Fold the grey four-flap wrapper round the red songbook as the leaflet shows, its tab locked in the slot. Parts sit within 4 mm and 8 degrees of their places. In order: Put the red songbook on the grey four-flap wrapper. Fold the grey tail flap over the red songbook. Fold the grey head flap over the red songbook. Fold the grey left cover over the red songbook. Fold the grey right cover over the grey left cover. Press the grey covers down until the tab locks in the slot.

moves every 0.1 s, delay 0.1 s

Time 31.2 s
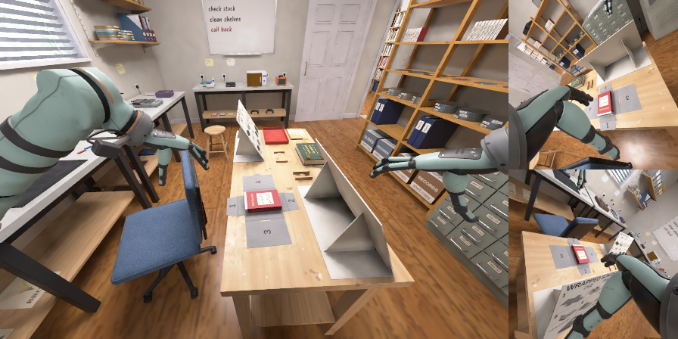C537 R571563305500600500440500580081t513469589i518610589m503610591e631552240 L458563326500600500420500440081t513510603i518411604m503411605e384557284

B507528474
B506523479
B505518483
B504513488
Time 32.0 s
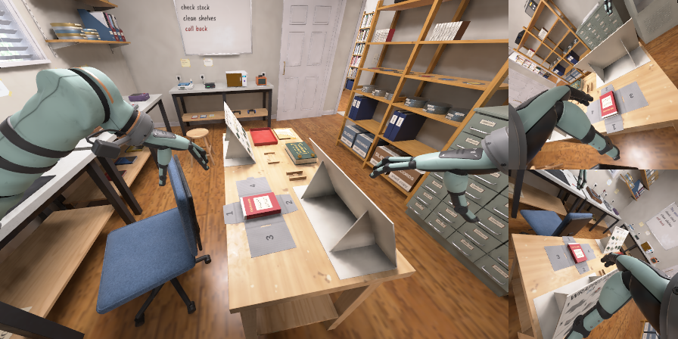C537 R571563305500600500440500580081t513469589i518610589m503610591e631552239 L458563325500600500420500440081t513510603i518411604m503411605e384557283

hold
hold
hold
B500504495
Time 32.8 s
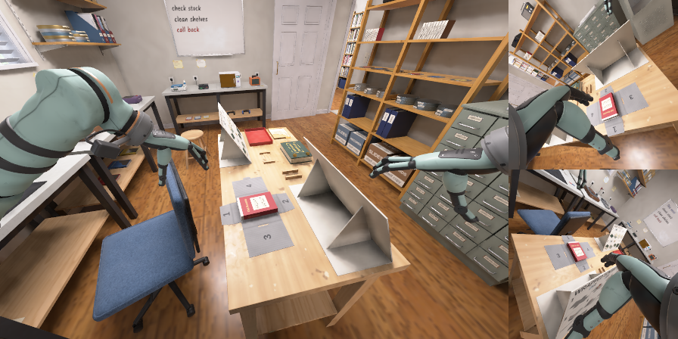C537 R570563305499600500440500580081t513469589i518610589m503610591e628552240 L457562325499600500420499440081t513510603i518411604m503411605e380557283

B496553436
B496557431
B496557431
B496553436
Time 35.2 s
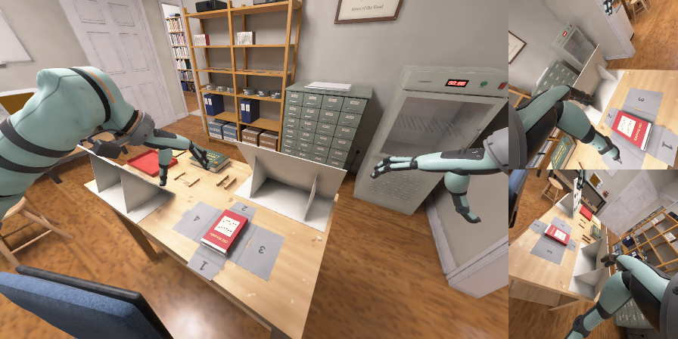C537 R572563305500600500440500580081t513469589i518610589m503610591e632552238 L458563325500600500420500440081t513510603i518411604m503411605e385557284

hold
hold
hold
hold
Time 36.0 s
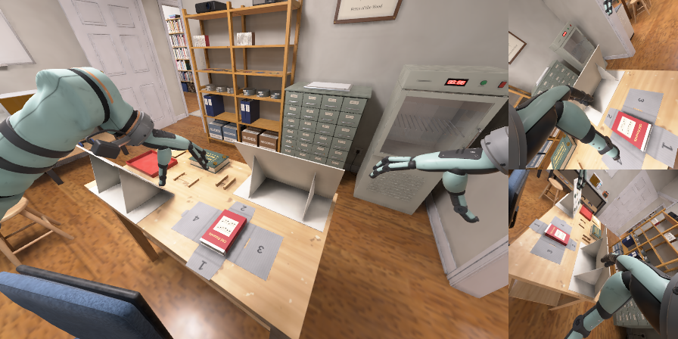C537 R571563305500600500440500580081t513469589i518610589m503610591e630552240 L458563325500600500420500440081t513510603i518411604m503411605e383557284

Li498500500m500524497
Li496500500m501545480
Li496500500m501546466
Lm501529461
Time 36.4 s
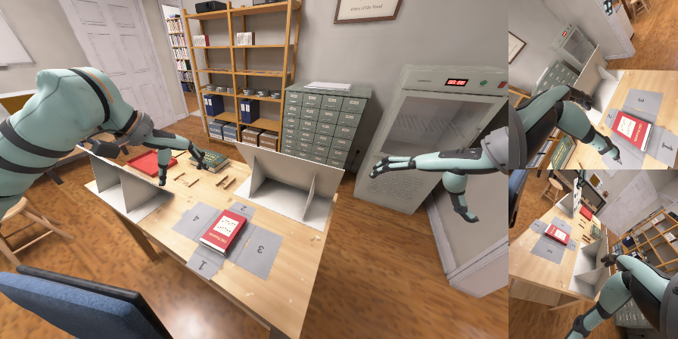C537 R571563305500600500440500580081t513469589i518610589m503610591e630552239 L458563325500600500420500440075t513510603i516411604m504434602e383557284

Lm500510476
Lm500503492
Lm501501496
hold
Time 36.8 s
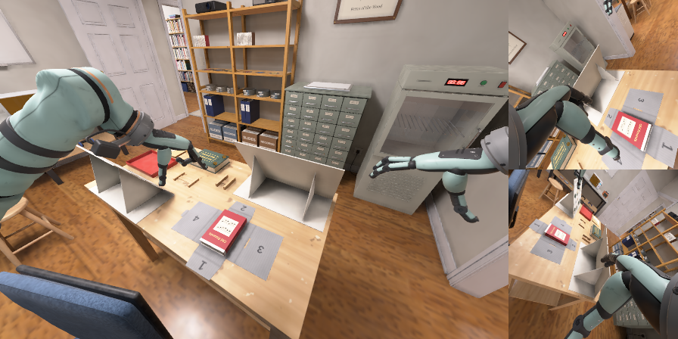C537 R571563305500600500440500580081t513469589i518610589m503610591e630552240 L458563325500600500420500440061t513510603i513412604m505462565e383557284

Rt500501502i499498503m500496502
Rt503506506i498492508m500471507 Lm500500499
Rt502512510i496485511m500440495
Rt500518512i496483511m501435475
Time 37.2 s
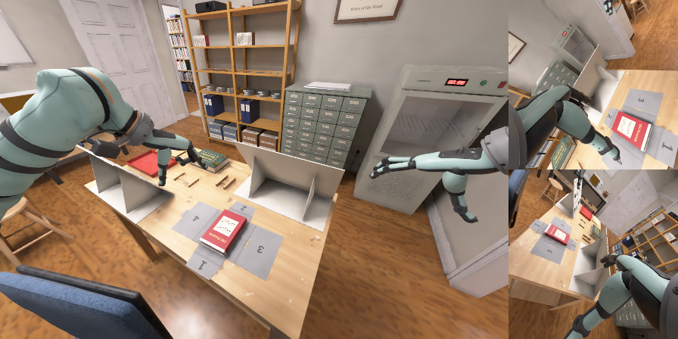C537 R571563305500600500440500580081t513470591i517609592m503603594e630552239 L458563325500600500420500440060t513511603i513412604m506463563e383557284

Rt499515509i497485508m502454468
Rm502481476
Rt499505502m501495490
Rm500498495
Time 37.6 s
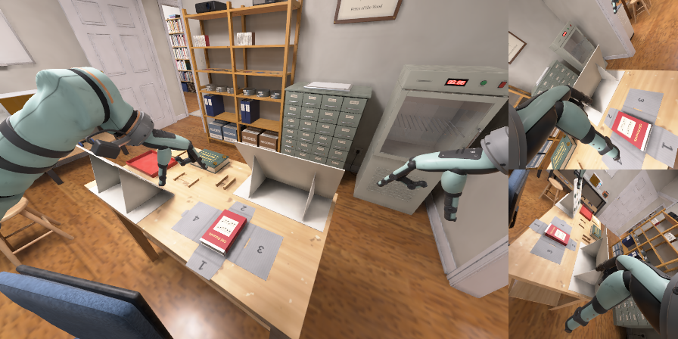C537 R571563305500600500440500580065t513487602i513591603m505538568e630552239 L458563325500600500420500440060t513511603i513412604m505463563e383557284

Rm500499497
Le497491496
Le493480490
Le492475487
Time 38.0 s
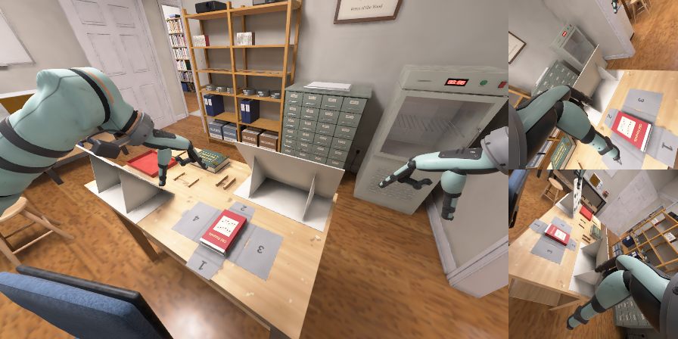C537 R571563305500600500440500580061t513490603i513589604m505536563e630552239 L458563325500600500420500440060t513511603i513412604m505463563e382555283

Le493475488
Le497480490
hold
hold
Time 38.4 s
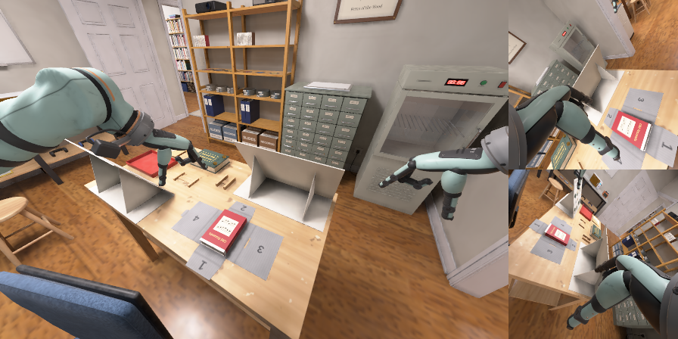C537 R571563305500600500440500580061t513490603i513589604m505536563e630552240 L458563325500600500420500440060t513511603i513412604m505463563e380545277

hold
R492506501500498500500 L501501499500501500500
R482516504500497500500 L502503498500503500500i500501500
R471528508500495500500t500505502i500495502m500500499 L503506498501504501500t500499500i499500500
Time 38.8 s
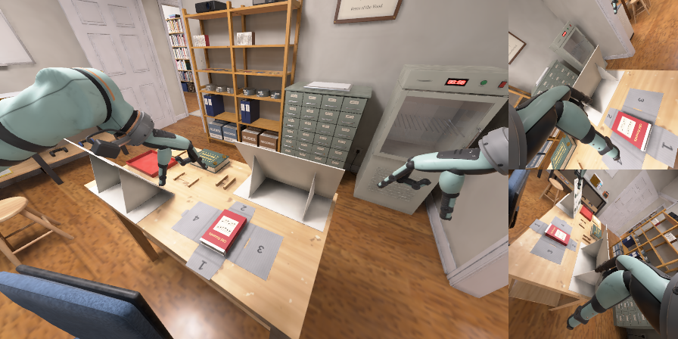C537 R570564305500600500439500579061t513490603i513589604m505536563e630553241 L458563326500600500420500440060t513511603i513412604m505463563e380544277

R462537511500493500500t500502501i500498501 L504508498501506501500t500498501i500501500
R457541512501492501500t500504501i500496501 L506511498501508501500t500494502i500503501
R455542512501491501500t500508502i500492502m500500499e477540535 L507513497501509501500t500496501i500501500
R455542512501491500500t500506502i500494502e473542533 L507513497501509501500i500501500
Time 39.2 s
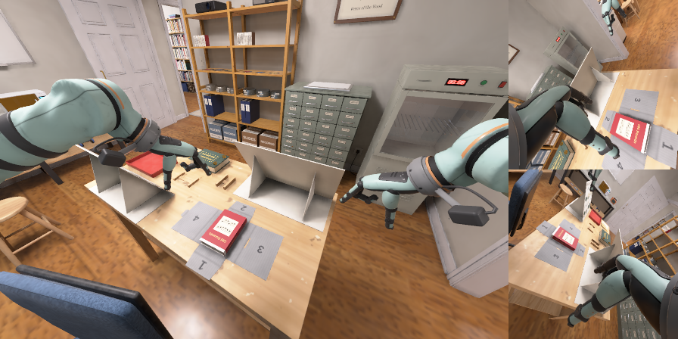C537 R554580310500600499431500573057t513492604i513586605m505536562e625564254 L460567325498600501415499448057t513509604i513415605m505463563e380547279

R455543512501492500500t500501500i500502499m500500501 L507513497501509501500t500498500i500502500
R455543512501492501500t500501500i500502499m500500501 L508513496501509501500t500494501i500504501m500500499
R456543513501492501500t500498499i500504499 L508513497501509502500t500498500i500498499m500500499
R456543513501492500500t500502500i500498500 L508513497502509502500t500496501i500499500
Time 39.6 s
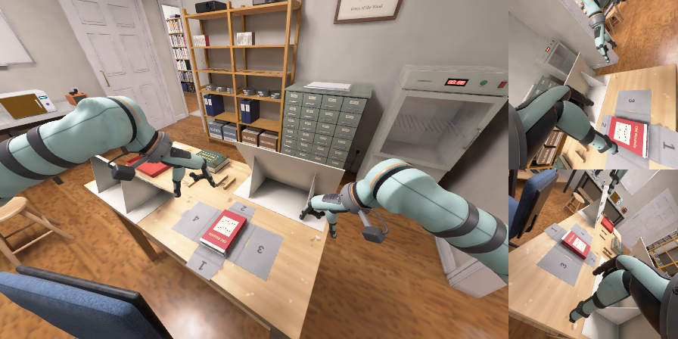C537 R534599316500600499422500563050t513497605i513581606m505536562e612581267 L463574324497600503408498460050t513504605i513420607m505463563e382551281

R456543512501491501500t500507501i500491501m500500498e459537513 L508513497502508501500t500486501i500510501m500500498
R456543512502491501500t500499500i499500500m501500500 L507513497501508501500t500499498i500498498m500500501
R458544512502492501500t500505501i500496501m500500499 L507513497501509501500t500500495m500500501
R465546510501494500500t500496499i500504498m500500501 L508513497501509501500i500495495
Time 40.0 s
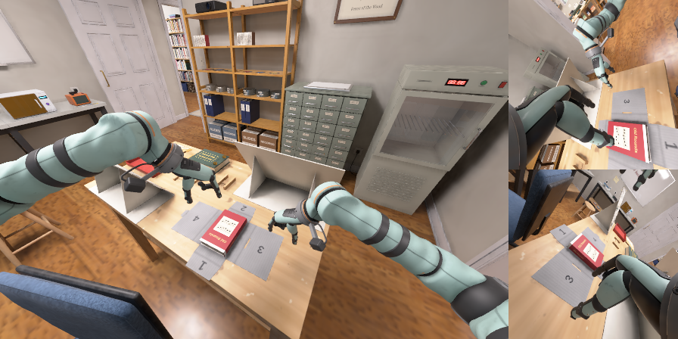C537 R514619322499600500415499552043t513501606i513577607m505536561e594596273 L467581324495600506404497473037t513495606i513426607m505463561e384556284

R474547506501496500500t500499500i500499500 L508513497501509502500t500498499i500502500
R487539503t500507501i500493501m500500499 L508513497501509502500t500486499i500516500m500500498
R497528501501499501500t501518501i501483501m500500497 L509513497501509501500t500498496i500503494m500501500
R500518499t501520500i501481500 L509513497502509501500t500501494m500500501
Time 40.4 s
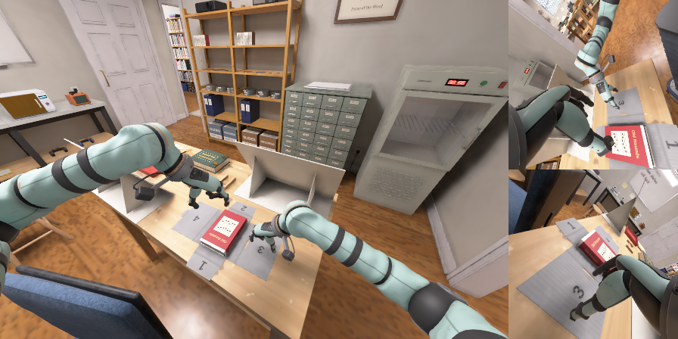C537 R503639325499600500411499546045t513499606i513578606m505536562e582606273 L470587323493599508401495486038t513495602i513425605m505463562e387561287

R501510499m500500497 L508513497502509502500t500505494i500494493m500500501
R501505499t499485498i499517498m500500503 L508513496501509502500t500501498i500497499
R501504499t498480497 L508513497501509501500t500492499i500508499m500500498
R503504498t497477496 L508513498501509501500t500498497i500503497m500500499
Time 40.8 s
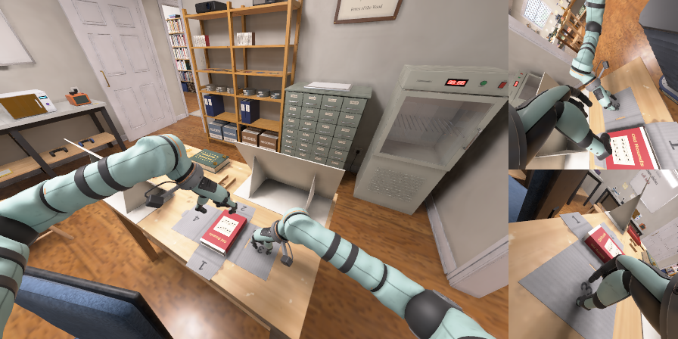C537 R502644326499600500411499545021t513516606i513563607m505536559e581608271 L473594322492599511400492500038t513495596i513426598m505463562e390566290

R508503496t499478496 L508513498501509502500t500493499i500507499m500500499
R514502492t500482496 L509513498501509502500t500503497i500496497m500500501
R518501489 L510513497501509501500t500499496i500500495
R520500487500501500500t501501500 L509512496502509501500
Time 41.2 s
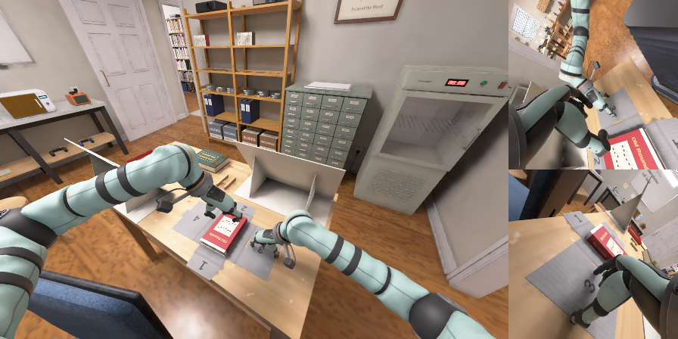C537 R505645324499600500411499545055t512492602i512583605m505537563e584609269 L477600322492599513402490514029t513489595i513432597m505463561e394570292

R522499485t501507502i501497500e518504485 L507512496502508502500t500498497i500503497
R524499484500501500500t501509503i501496500 L507513497501508502500t500498499i500502500
R525499483 L507515498501508501500t500491498i501509498m500500497
R524500484t500503501i500497500 L507518498501507501500t500498500i500502500m500500501
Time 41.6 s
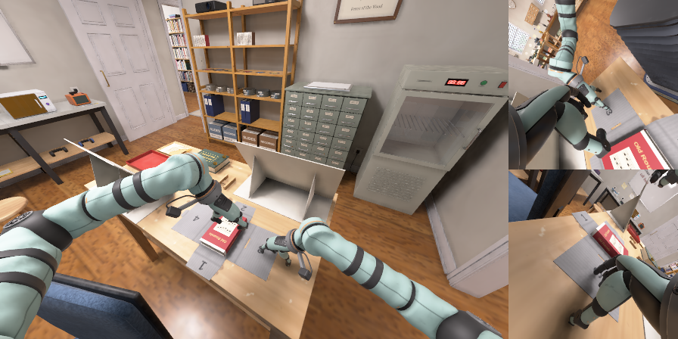C537 R514645318498600501412498547052t513495603i513581605m505537563e592611263 L480607321492598516405488527029t513489591i513432592m505463562e397575294

R523500485499501499500i500499500 L505522497501506501500t500495499i500505498m500500499
R520500486i500501500 L503527498501504501500t500502501i500498501m500500502
R517500489t499500499 L502530499t500502500
R512500493 L501530499m500500501
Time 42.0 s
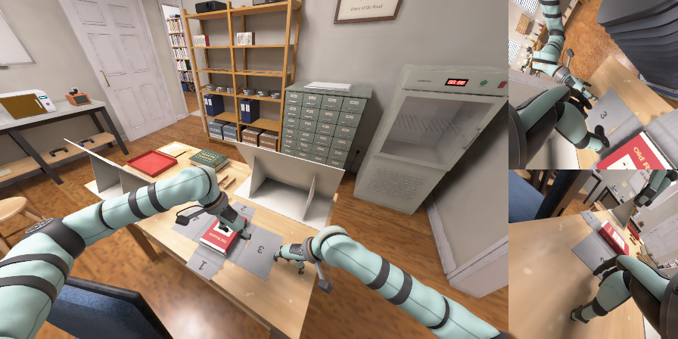C537 R523645312499600501412499548047t513498604i513579605m505537563e601609256 L482617320492598518408486536021t513484590i514437591m505463562e400581294

R506499495 L500527498
R503496497t500498500 L499519499
R501492500t501500499i500499499 L500512499
R502492507t500500499 L500505499
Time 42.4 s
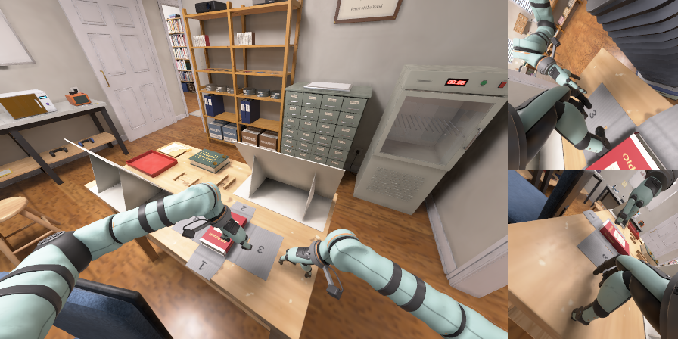C537 R527645310499600500412499548047t512499603i513580605m505537563e604609253 L482629320492598518408486536025t513487590i514435592m505463563e400589291

R504495515501498499500t501502498i500498497 L500500499
R506495525502497498500t500503498i499498499
R508494534502496497500t501507501i500494501m500500498
R509494538502496497500t500502497i500497495m500500499e487490523
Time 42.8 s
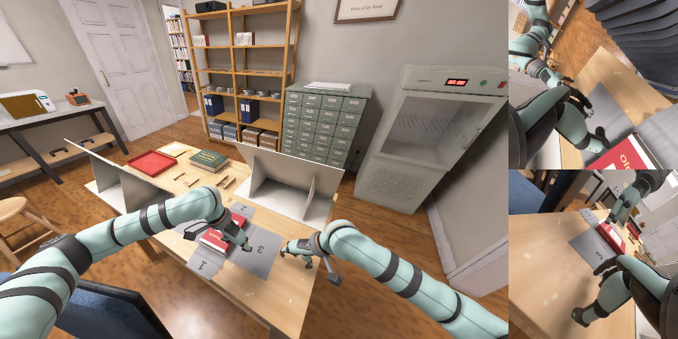C537 R528643317501600502411500545045t513500602i513578602m505537563e603606258 L482631320492598518408486536025t513487590i514435592m505463563e401590291

R509494539502496497500t500503494i500497494m500500501e484491523
R503495539502497497500m500500501
R495496539502498498500t500503494i500498494
R486498540501499498500t500504494i500496494
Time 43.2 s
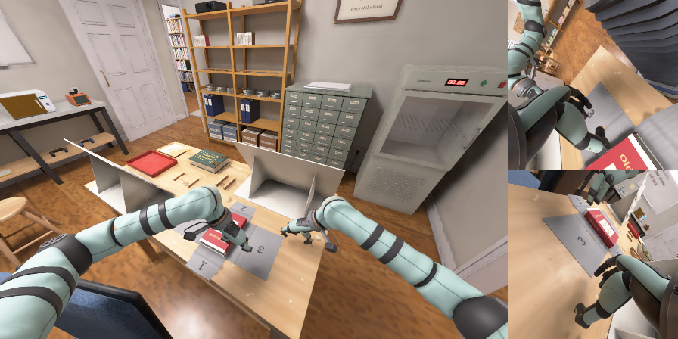C537 R531641334505600504408503540038t513505597i513574598m505536563e596601268 L482631320492598518408486536025t513487590i514435592m505463563e401590291

R479500541t500504495i500496495
R476501541t500504496i500496497
R476501538t500504499i500499500
R481500528502500500500t500504499i500496499m500500499
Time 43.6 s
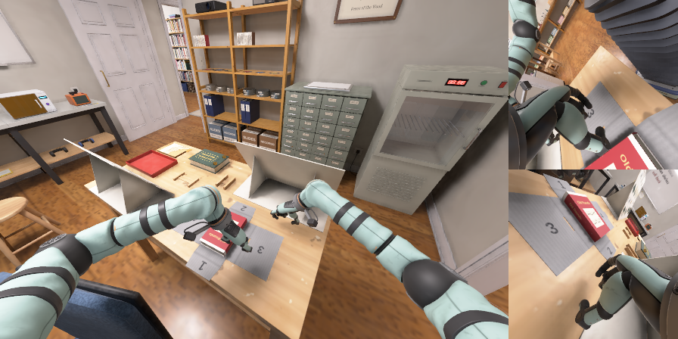C537 R524641353506600503408504539031t513509591i513569592m505537562e579596281 L482631320492598518408486536025t513487590i514435592m505463563e401590290

R487499518t500502500i500498500m499500500
R494499509t500503499i500497499m500500499 L501498498500501500500
Rt501507499i501493499m500500498
R500498499t500501500i500498500m501500500
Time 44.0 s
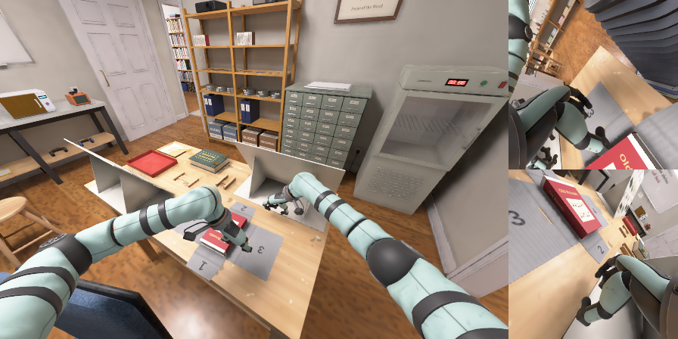C537 R518642363506600504408504538026t513513591i513566591m505537562e565590287 L482631320492598518408486536025t513487590i514435592m505463563e401590290

Rt500499500i500501500m500500501
hold
hold
hold
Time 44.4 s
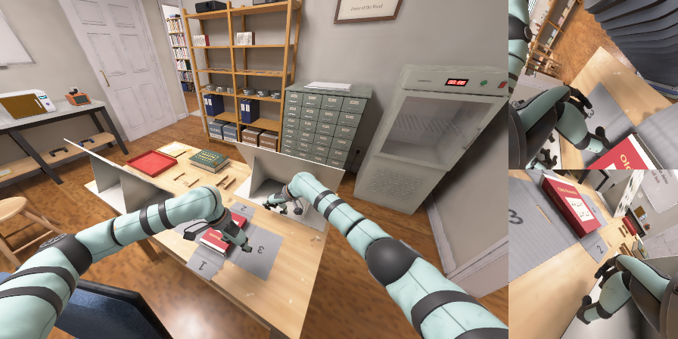C537 R517642363506600505408504539024t513514590i513565591m505537562e565590287 L482631320492598518408486536025t513487590i514435592m505463563e401590290

hold
hold
R502498497 L501499500
hold
L501498499
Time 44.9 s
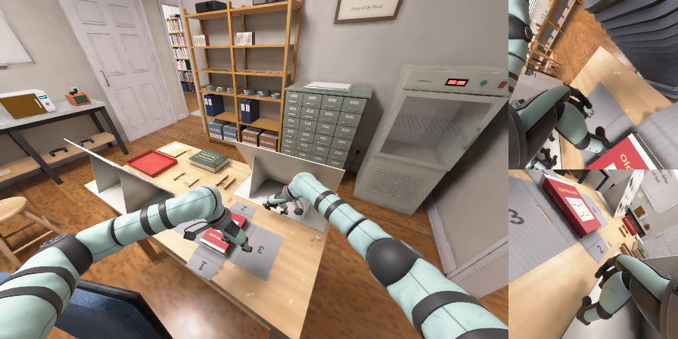C537 R518642363506600505408504539025t513514590i513566591m505537562e565590287 L482631320492598518408486536025t513487590i514435592m505463563e401590291

hold
hold
L494499504500494499500e496504495
L486499511500487498500t500501500i500499499e490504491
L477499519499479497500
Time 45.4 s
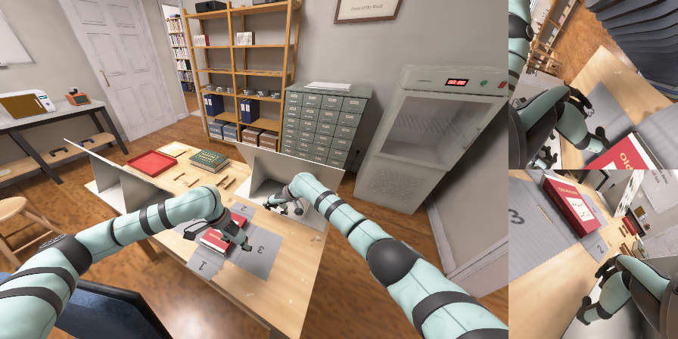C537 R518642363506600505408504539025t513514590i513566591m505537562e565590287 L481631321492598517407486533025t513487590i514435592m505463563e400590290

L470499525498472496500t500502500i500498500
L466498528498468496500i499498500
L465498529499467496500
L466499529499468496500
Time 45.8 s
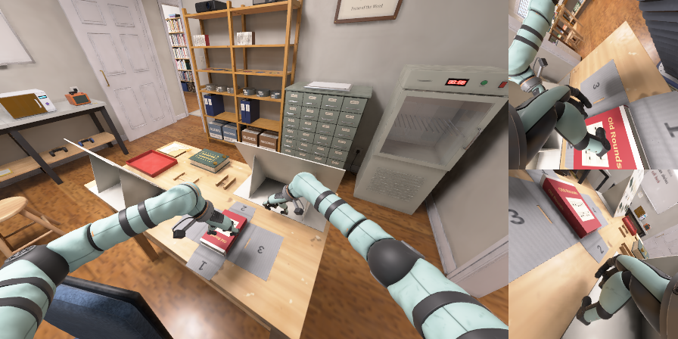C537 R518642362506600505408504539025t513514590i513566591m505537562e566590287 L469631332492599511400492494027t513488590i514433591m505463563e392589283

L466499529499468495500t500501500i500499500
L465499530499468496500
L465499530499467496500t500502500i500499500
L466499529499467496500i500499500
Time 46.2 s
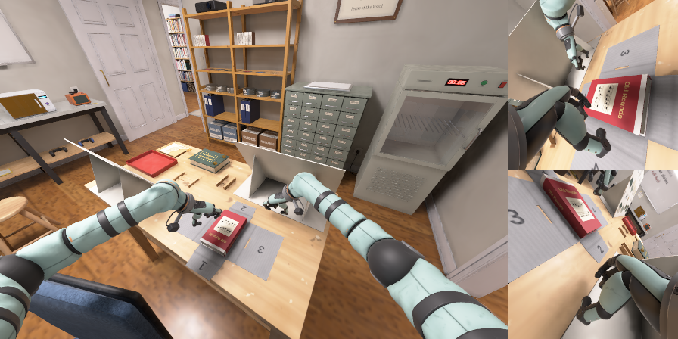C537 R518642363506600505408504539025t513514590i513566591m505537562e566590287 L453631345495600505415498447029t513489590i513432591m505463563e386587278

L465500528499469496500i500499500
L462504527499475497500
L460510526500482498500
L461519523500490500500
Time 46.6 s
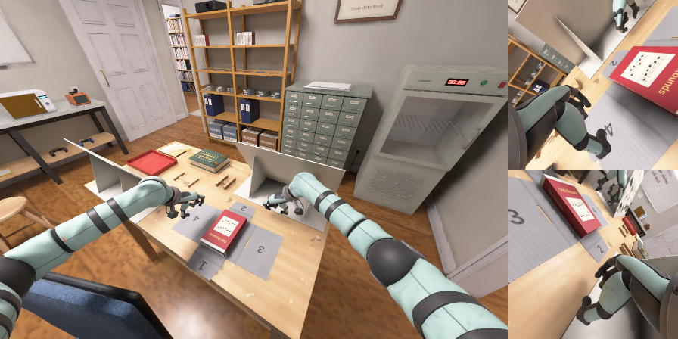C537 R518642363506600505408504539025t513514590i513566591m505537562e566590287 L436633358500600501447500415030t513490591i513431591m505463563e384586276

L466526518
L479525511
L491520504
L498514500
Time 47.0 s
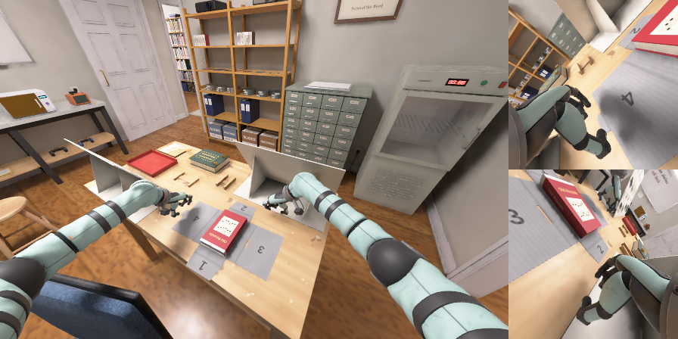C537 R518642362506600505408504539025t513514590i513566591m505537562e566590287 L422643366501600500455500411030t513490591i513431591m505463563e387590277

L501509499
L503505498
L504502497
L503501497t500501500
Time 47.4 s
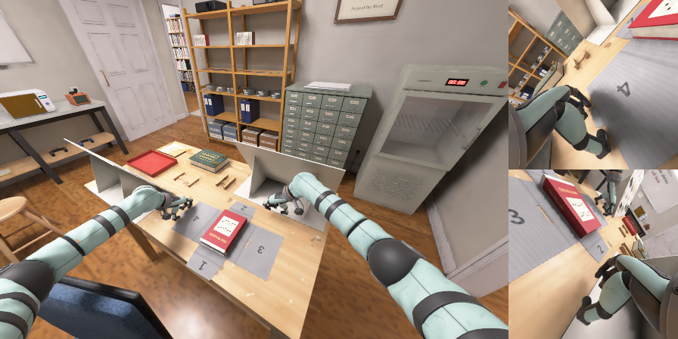C537 R518642362506600505408504539025t513514590i513566591m505537562e566590287 L421648367500600500455500411030t513490591i513431591m505463563e388592277

L502501498t500501500
hold
hold
L503501498
L505501497t502501500
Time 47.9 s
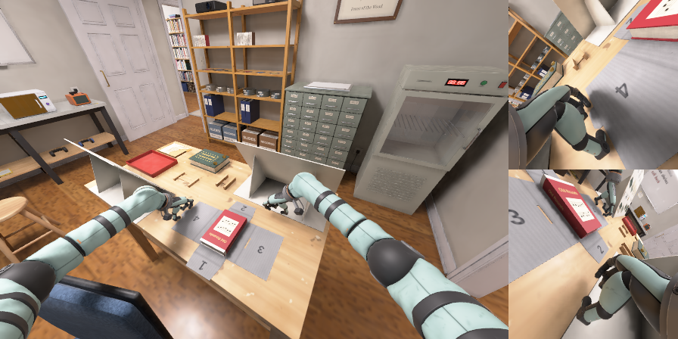C537 R518642363506600505408504539025t513514590i513566591m505537562e565590287 L422648367500600500455500411030t512490591i513431591m505463563e388592278

L508501495
L511501493t503502500
L515501491
L518501489500501499500t504502500i500499500
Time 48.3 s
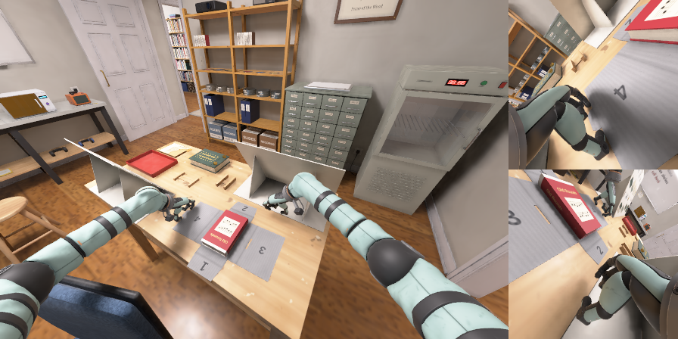C537 R518642363506600505408504539025t513514590i513566591m505537562e566590287 L424648365500600500455500411030t511490591i513431591m505463563e388593277

L521501487
L523501486t505502500e503509496
L524501486501501500500
L525501486
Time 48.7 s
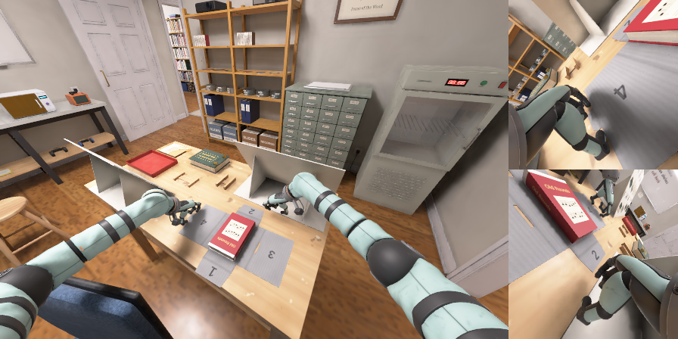C537 R518642363506600505408504539025t513514590i513566591m505537562e566590287 L432648361500600500454500411031t512491591i513430591m505463563e388594276

L526501486500501499500t504501500
L525501486
L522501487i500501500
L518501489
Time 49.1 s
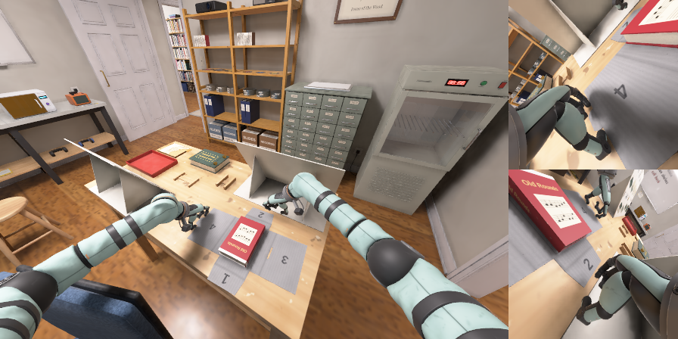C537 R518642363506600505408504539025t513514590i513566591m505537562e565590287 L442648356500600501453501412032t513491591i513430591m505463563e389597275

L514501491
L510501493500501500500
hold
hold
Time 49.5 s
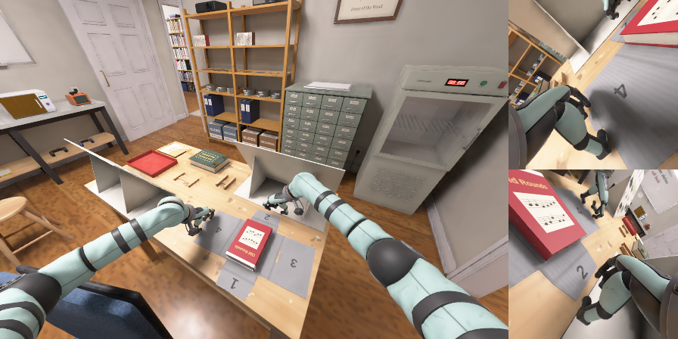C537 R518642363506600505408504539025t513514590i513566591m505537562e565590287 L448648353500600501452501412031t514491591i513431591m505463563e390598275

L502501498
Lt502500500
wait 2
R507507501503501499500 L500498499
R513514503505501498500 L499495500t501501500
R510512501 L500491500
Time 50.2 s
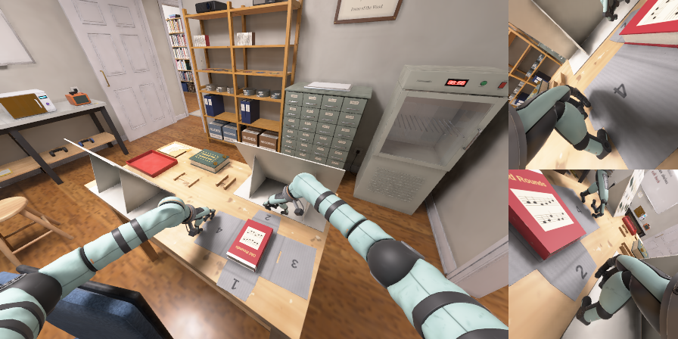C537 R519644363507600506408504539025t513514590i513566591m505537562e566591286 L448648352500600500452500412031t514491591i513431591m505463563e390598275

R503508498 L501487498500501499500t498501501i500499501
R499504496501500500500 L505485495501505498500
R498500494 L509484493501510498500t498501501i500498502
R499499494i500500501 L513486491501515497500t500501501
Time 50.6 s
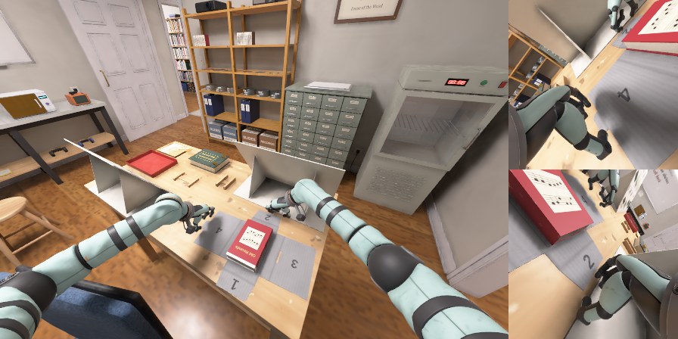C537 R521648363508599509408504540025t513514590i513565591m505537562e566593285 L449644352502600501449502414032t514492592i513430592m505463563e389596275

R500499495 L517489489502518495500t500502503i500497503
R500499495500501500500 L519492488502520495500
R500499494 L519493487502521495500t500502502i500498502
R500500494500501500500 L520494487502522494500t500502502i500499502
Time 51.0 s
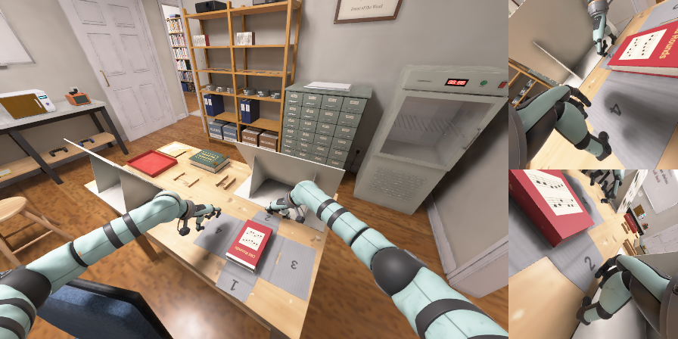C537 R520648362508599510409503540025t513514590i513565591m505537562e568595284 L456639348508600503429508430036t513494594i513427595m505463563e388594275

R500500494 L520494487502522494500t500503503i500498503
R500500494500501500500 L520494487502522495500i500498503
R501500494 L520494487502522495500t500502503i500498503
R501499494 L520494487502522494500t500502503i500498503
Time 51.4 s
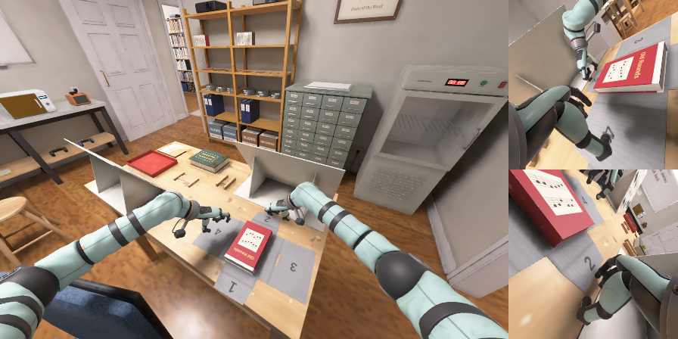C537 R520648360508599510409503542025t513514590i513565591m505537562e570596283 L464637343517599502411516458040t513496597i513425598m505463563e390595277

R501499494499501499500 L519494487502522494500
R500500495 L520494487502522495500t500503503i500498503
R500500497500500500500 L520494487502522495500t500502502
R501499499i500500501 L519496488502521495500t500503503i500498503
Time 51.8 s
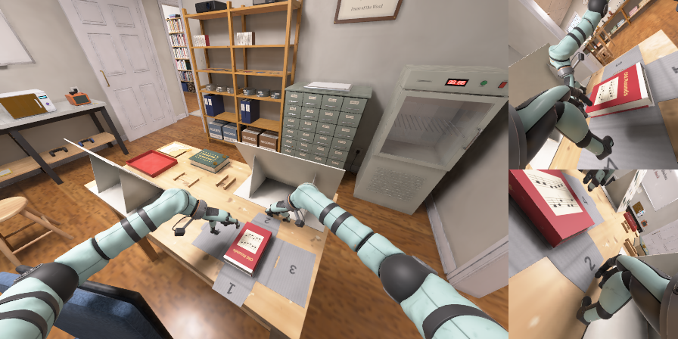C537 R520648359509599509410504543025t513514590i513566591m505537562e572597282 L473635337525597498404525491043t513499600i513422601m505463563e396598281

R501497500 L519498488502519496500i500498502
R497492497500501502500 L517504490501515497500t500501502
R490488492500501504500 L513508492501511497500t500501501
R483492486500501507500i500500499 L509509494501506498500i500500501
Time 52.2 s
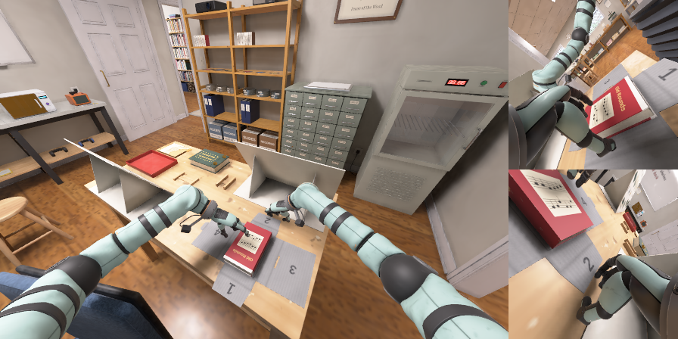C537 R519647358507599509410502544025t513514590i513566592m505537562e572597282 L482635332530595493407531519048t513502603i512419604m505463563e403601285

R480497484500502509500 L505508496500502500500
R486499489500501506500 L502505497
R494499495
R499499498500500501500
